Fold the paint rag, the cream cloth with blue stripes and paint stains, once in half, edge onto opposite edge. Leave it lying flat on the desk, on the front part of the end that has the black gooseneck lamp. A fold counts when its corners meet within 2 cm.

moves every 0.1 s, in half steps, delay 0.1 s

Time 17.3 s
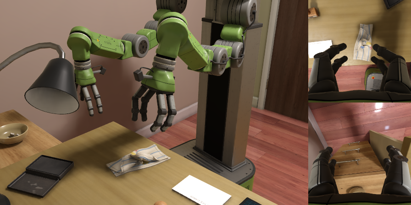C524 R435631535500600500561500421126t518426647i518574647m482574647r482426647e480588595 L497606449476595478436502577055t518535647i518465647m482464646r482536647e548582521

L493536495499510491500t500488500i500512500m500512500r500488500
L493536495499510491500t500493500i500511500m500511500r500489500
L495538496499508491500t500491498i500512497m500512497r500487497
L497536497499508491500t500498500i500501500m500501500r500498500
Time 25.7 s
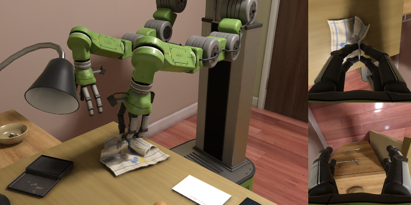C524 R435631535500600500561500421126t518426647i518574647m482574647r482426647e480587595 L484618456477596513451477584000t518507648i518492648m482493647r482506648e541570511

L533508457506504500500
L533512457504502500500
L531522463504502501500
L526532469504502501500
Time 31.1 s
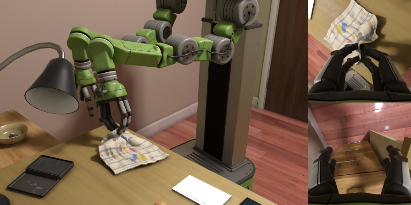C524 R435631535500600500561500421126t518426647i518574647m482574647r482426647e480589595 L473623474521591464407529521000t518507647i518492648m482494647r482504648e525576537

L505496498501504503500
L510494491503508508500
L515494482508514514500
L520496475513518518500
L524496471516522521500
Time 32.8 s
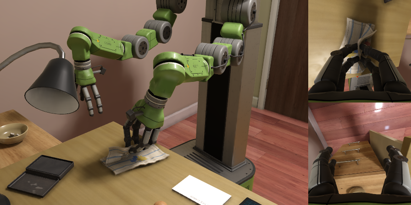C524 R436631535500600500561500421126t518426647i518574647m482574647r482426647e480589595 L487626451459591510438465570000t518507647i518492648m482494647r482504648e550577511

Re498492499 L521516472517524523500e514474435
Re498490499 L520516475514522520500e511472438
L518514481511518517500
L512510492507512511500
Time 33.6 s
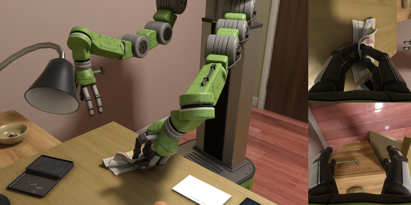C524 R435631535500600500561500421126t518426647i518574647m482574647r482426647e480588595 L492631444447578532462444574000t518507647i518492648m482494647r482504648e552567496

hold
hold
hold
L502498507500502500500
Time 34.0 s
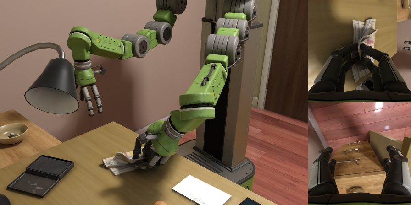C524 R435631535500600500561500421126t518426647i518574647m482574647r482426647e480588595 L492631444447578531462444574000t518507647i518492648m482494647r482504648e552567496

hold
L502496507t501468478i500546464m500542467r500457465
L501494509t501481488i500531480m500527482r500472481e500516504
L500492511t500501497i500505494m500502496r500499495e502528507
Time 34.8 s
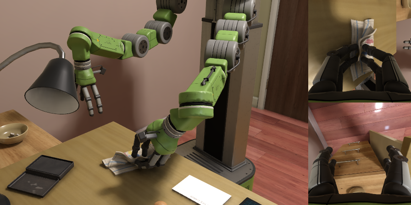C524 R436631535500600500561500421126t518426647i518574647m482574647r482426647e480588595 L492630445447579532462444574017t518518646i518484646m482484646r482516646e553572497

L500494513r500501500
Lt500499500r500499500
L499496508
Lr500499500
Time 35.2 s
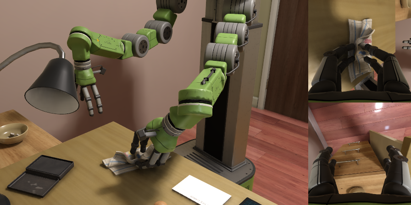C524 R436631535500600500561500421126t518426647i518574647m482574647r482426647e480587595 L491629446447579532462444574022t518519647i518481647m482481647r482519646e553574498

Lm500501500
hold
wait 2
L502496507
Re499500497 Le499498502
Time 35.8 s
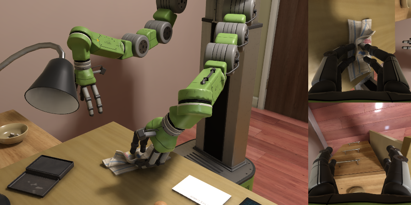C524 R435631535500600500561500421126t518426647i518574647m482574647r482426647e480587595 L491629446447578532462444574021t518518646i518481647m482482647r482518646e553574498

hold
hold
hold
hold
L502496505494498493500t500505500i500496500m500495500r500505500
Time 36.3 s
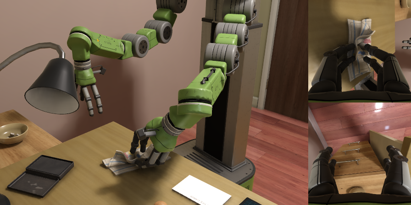C524 R435631535500600500561500421126t518426647i518574647m482574647r482426647e480588595 L491629446447578532462444574021t518518646i518481647m482482647r482518646e553574498

L502494507487496484500t500510500i500491500m500490500r500510500
L500494506481494478500
L499492504479492475500
L499492504478492473500r500502500
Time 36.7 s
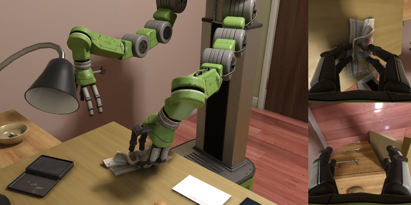C524 R435631535500600500561500421126t518426647i518574647m482574647r482426647e480588595 L491629446457588520453459578039t518528647i518473647m482473647r482527647e550581504

L497492503478492473500i500499500
L496492505476494472500
L496490505476494472500
L496490505478494473500
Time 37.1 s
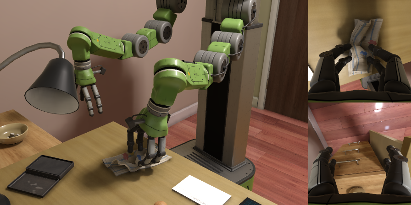C524 R435631535500600500561500421126t518426647i518574647m482574647r482426647e480588595 L491628446475597504443482580040t518528646i518472647m482472647r482528647e545583509

L494490504479492475500
L495490502484494481500
L497494503488496487500
L500496504494498493500
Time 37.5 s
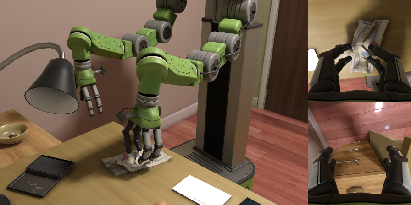C524 R435631535500600500561500421126t518426647i518574647m482574647r482426647e480588595 L490627445488599491438500579040t518528646i518472647m482472647r482528647e540584513

L500498504497500497500
hold
hold
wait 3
L501500503
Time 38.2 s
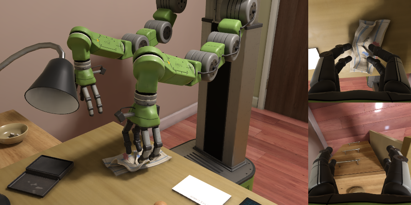C524 R435631535500600500561500421126t518426647i518574647m482574647r482426647e480588595 L490627445490599490438501579040t518528646i518472647m482472647r482528647e540584513

hold
hold
hold
L495490502t500495500i500506500m500506500r500494500
L489486502t500489500i500511500m500512500r500489500
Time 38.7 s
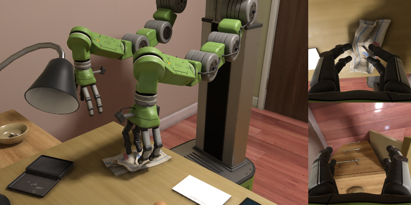C524 R435631535500600500561500421126t518426647i518574647m482574647r482426647e480588595 L490627445490599490438501579040t518528646i518472647m482472647r482528647e540584513

L480482501t500488500i500512500m500512500r500488500
L473484498t500496499i500507498m500507498r500493498
L469486492t500486494i500522491m500522491r500479491
L469494491t500498499i500503499m500503499r500498499
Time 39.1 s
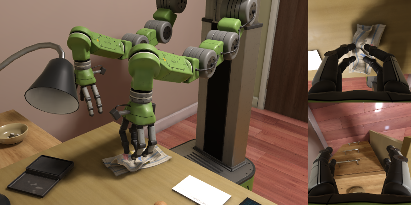C524 R435631535500600500561500421126t518426647i518574647m482574647r482426647e480588595 L486624444490599490438501579016t518517646i518485646m482485646r482515645e536578511

L471498487t500491497i500512496m500513495r500488496
L473502486t500505503i500491504m500492504r500507504
L484506485t500500501i500502500m500502500r500498500
L495512490t500505503i500491504m500492503r500507503
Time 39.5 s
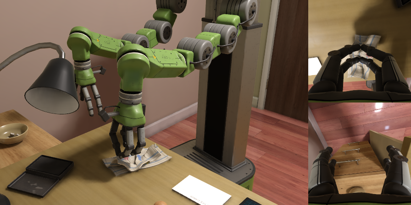C524 R435631535500600500561500421126t518426647i518574647m482574647r482426647e480588595 L480625441490599491438501579004t518512645i518492644m482491644r482509644e533569508

L501518492
L501520496i500494502
L499518502
L499516508
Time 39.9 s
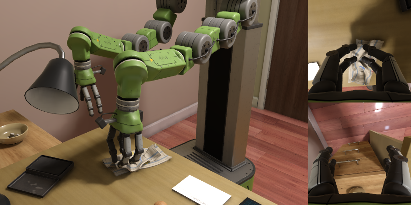C524 R436631535500600500561500421126t518426647i518574647m482574647r482426647e480588595 L479629439490599490438501579013t518515647i518486647m482486646r482514646e532567507

L498512510
L499508508
hold
L502498505
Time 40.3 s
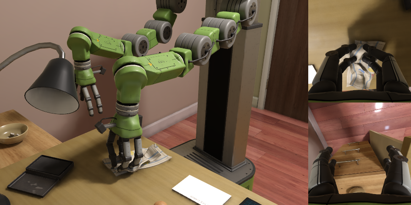C524 R435631535500600500561500421126t518426647i518574647m482574647r482426647e480588595 L478631439490599490438501579014t518515647i518485647m482485646r482514646e532568508

hold
hold
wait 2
L503496508
hold
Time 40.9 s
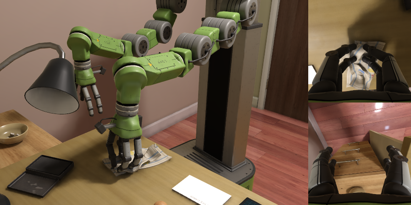C524 R435631535500600500561500421126t518426647i518574647m482574647r482426647e480588595 L479631439490599490438501579014t518515647i518485647m482485646r482514646e532569508

L504496506
hold
hold
hold
L502486505501500498500
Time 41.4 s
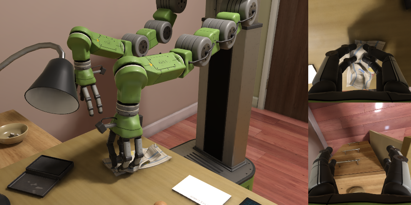C524 R435631535500600500561500421126t518426647i518574647m482574647r482426647e480588595 L479631440490599490438501579014t518515647i518485647m482485646r482514646e532570508

L505472508
L513456511503500499500
L523454517503500497500
L536458522503500497500
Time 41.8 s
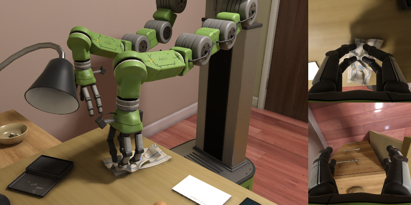C524 R435631535500600500561500421126t518426647i518574647m482574647r482426647e480588595 L480626440491599491438501579014t518515647i518485647m482485646r482514646e533569508

L549474529504500495500
L554488531504500495500
L553496531504500495500
L543504527
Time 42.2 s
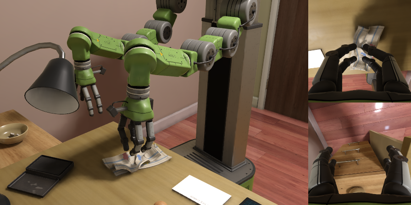C524 R436631535500600500561500421126t518426647i518574647m482574647r482426647e480588595 L490621445493600493438501579014t518515647i518485647m482485646r482514646e538577512

L532504518501500496500
L519504512
hold
hold
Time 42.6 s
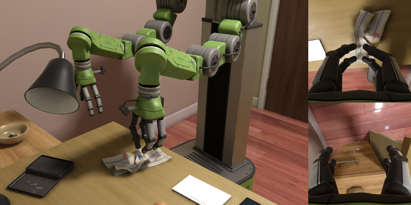C524 R435631535500600500561500421126t518426647i518574647m482574647r482426647e480588595 L495622448495600494438502579014t518515647i518485647m482485646r482514646e541580514

hold
hold
hold
L497498501
hold
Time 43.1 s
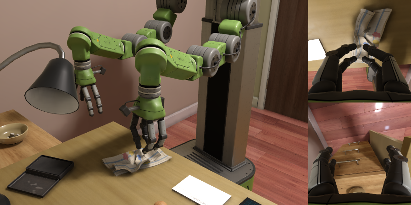C524 R435631535500600500561500421126t518426647i518574647m482574647r482426647e480588595 L495622448495600494438502579014t518515647i518485647m482485646r482514646e541580514

hold
L501498503500500500500
hold
L500498504
L501502509501500498500
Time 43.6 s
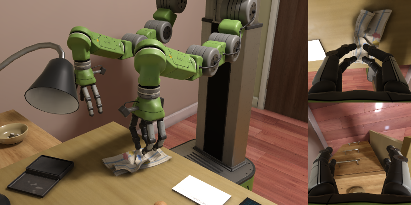C524 R435631535500600500561500421126t518426647i518574647m482574647r482426647e480588595 L495622448495600494438502579014t518515647i518485647m482485646r482514646e540580513

L499510515503500497500
L497518518503500497500
L499524521503500497500
L501528520504500495500
